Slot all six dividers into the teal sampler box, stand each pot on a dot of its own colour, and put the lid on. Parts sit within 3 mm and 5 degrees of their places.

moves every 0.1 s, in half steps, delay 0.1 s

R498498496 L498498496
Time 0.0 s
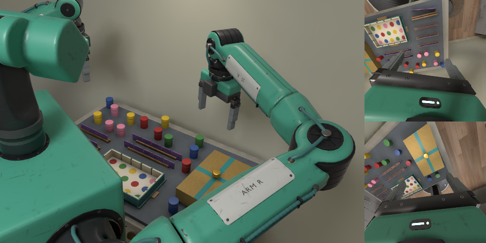C535 R532639456501600500561499420110e565598370 L423638509500600500439500579110e341623493

B496499506
B486495521
B474491539
L491494491 B468488548
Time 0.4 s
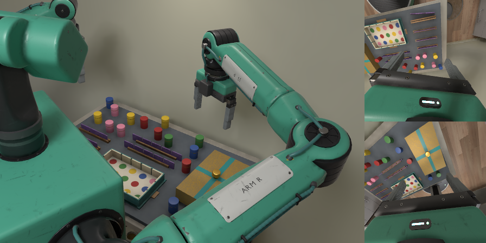C535 R527640458500600499564499423110e563598371 L416638506499600500436500577110e337623489

R493492490 B469489545
B479493531
hold
hold
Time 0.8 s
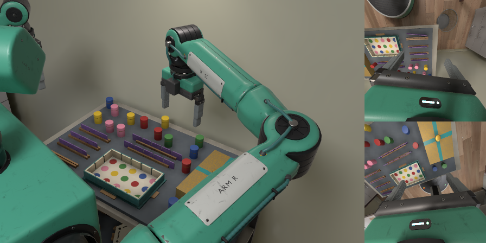C535 R507638455501600500572499430110e554598377 L391637491501600501428500569110e315623466

hold
hold
hold
hold
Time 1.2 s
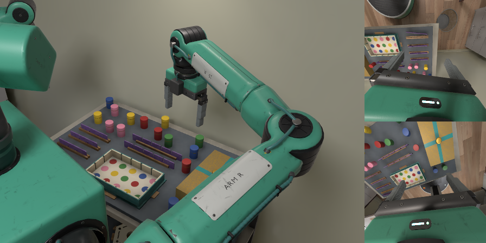C535 R509640458501600500572499430110e554598377 L393638494500600500428500570110e315623466

hold
hold
hold
hold
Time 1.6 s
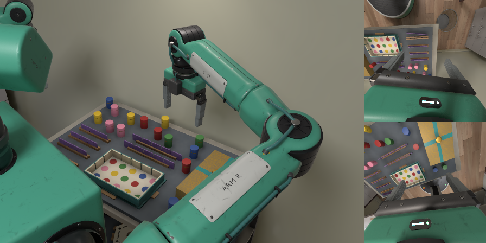C535 R509640457501600500572499430110e554598377 L393638493500600500428500570110e314623466

R522498481
R548498465
R576498450
R592498441
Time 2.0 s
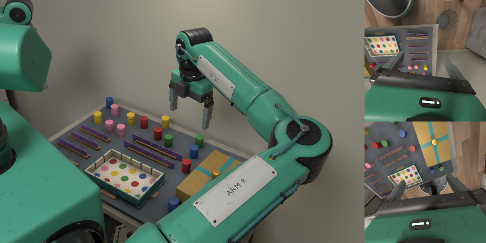C535 R517640452501600500572499430110e560599370 L393638493500600500428500570110e314623466

R596498437
R596498435
R595498437
R596498437
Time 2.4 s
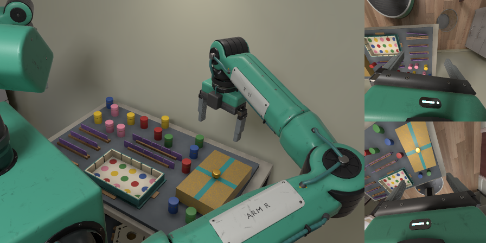C535 R535640441501600500572500430110e568601358 L393638493500600500428500570110e314623466

R596498437
R596498437e524504428
R596498437e520500427
R596498437
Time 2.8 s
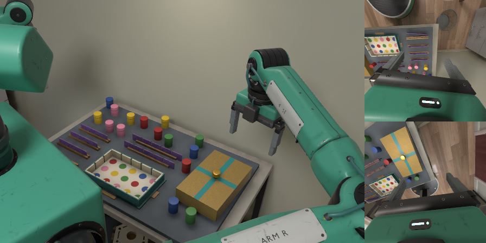C535 R555640429500600500572500430110e575603341 L393638493500600500428500570110e314623465

R596498437
R595500437
R595500437
R593498438
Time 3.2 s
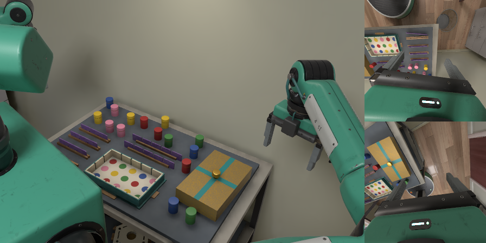C535 R576640416500600500572500430110e578604327 L393638493500600500428500570110e314624465

R574498451
R549498467
R521498484
R506498495
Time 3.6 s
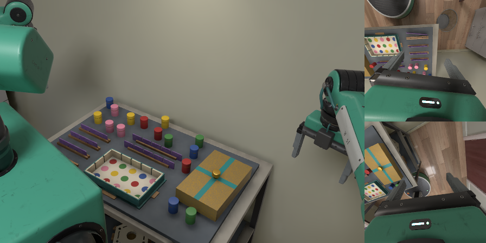C535 R590640408500600500572500430110e579606318 L393638493500600500428500570110e314624465

hold
hold
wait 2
R498498496
R498496495
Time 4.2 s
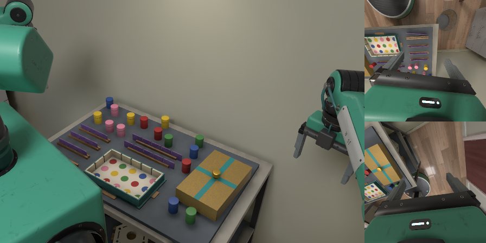C535 R590640408501600499572499430110e579606318 L393638493500600500428500570110e314624465

hold
hold
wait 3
L499500498
L499502498499500498500
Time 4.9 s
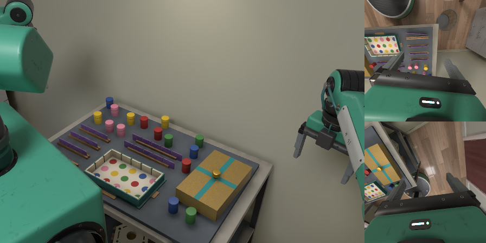C535 R590639407501600499572499430110e579606318 L393638493500600500428500570110e314624465

L500504500
L498506501497502499500
L498508501497502497500
L498510501e502514499
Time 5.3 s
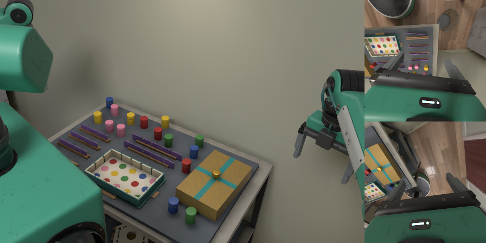C535 R590639407501600499572499430110e579606318 L393639494501600499429502570110e314624465

L501512502498502496500e503516501
L501512502498502495500e502514499
L501516502495502494500e498516496
L503518503495502494500e502516499
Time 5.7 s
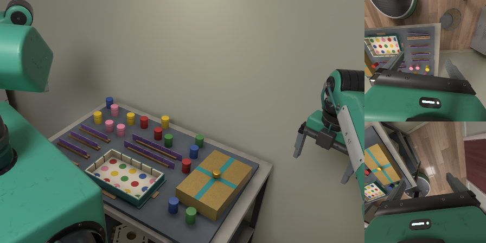C535 R590639407501600499572499430110e579606318 L393642495504600497430505571110e314627464

L506520504495504494500e505516502
L506522504495504494500e502516499
L508524503494504492500e504522500
L510526502494506492500e504526500
